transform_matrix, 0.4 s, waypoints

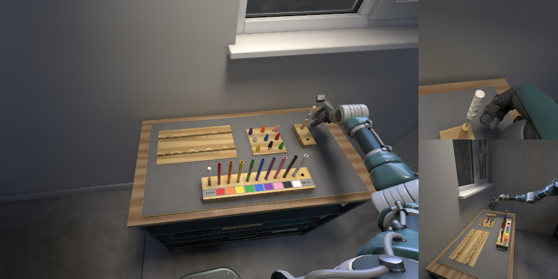R 610 -575 109, 26 18 -95, 70 -71 6, 26, tips 14 26 124, 23 67 126, 6 67 125, -10 40 66, -21 39 60. Base. Head -10 52. Camera 127 -20 716, 60 -10 -79, -18 -98 0
matrix: 0.661 0.703 0.263 0.610 0.683 -0.709 0.176 -0.575 0.310 0.063 -0.948 0.109; gripper: 0.026; thumb: 0.014 0.026 0.124; index: 0.023 0.067 0.126; middle: 0.006 0.067 0.125; ring: -0.010 0.040 0.066; little: -0.021 0.039 0.060
base: 0.000 0.000 0.000
head: -0.176 0.908

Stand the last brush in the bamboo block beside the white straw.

matrix: 0.659 0.703 0.268 0.630 0.686 -0.708 0.167 -0.556 0.307 0.073 -0.949 0.094; thumb: 0.015 0.026 0.124; ring: -0.010 0.040 0.065; little: -0.022 0.040 0.059
